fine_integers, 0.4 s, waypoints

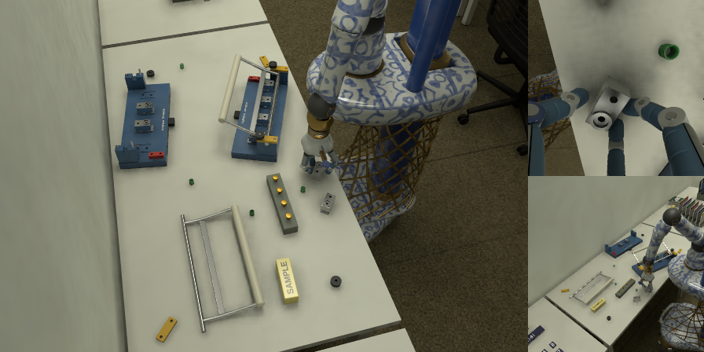R 278 264 24, 0 0 -100, 84 -55 0, 33, tips 0 -42 147, 13 7 146, -14 8 147. Base. Camera 651 1132 1158, -15 -60 -78, -97 25 0
27801,26365,2412,-27632,-14930,46,3281,0,-4174,14672,1345,748,14644,-1381,824,14668,0,0,0

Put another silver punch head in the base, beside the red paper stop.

27846,26379,2424,-27621,-14916,22,2547,0,-2874,14722,1339,738,14648,-1322,852,14667,2,9,2
